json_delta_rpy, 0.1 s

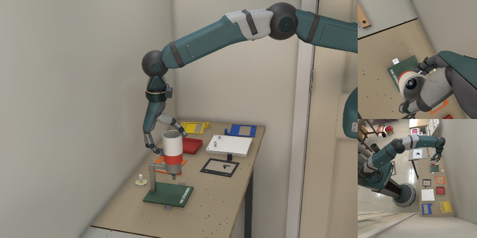R 575 366 185, -49 -35 -80, 66 46 -60, 71, tips 15 3 124, 24 89 126, 6 89 125. Camera -66 1324 743, 50 -78 -39, -85 -52 -4

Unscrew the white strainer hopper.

{"arm": {"position": {"x": -0.8, "y": 0.6, "z": 0.1}, "rotation": {"roll": 0.0, "pitch": 0.0, "yaw": 12.6}, "grip": 0.59}}
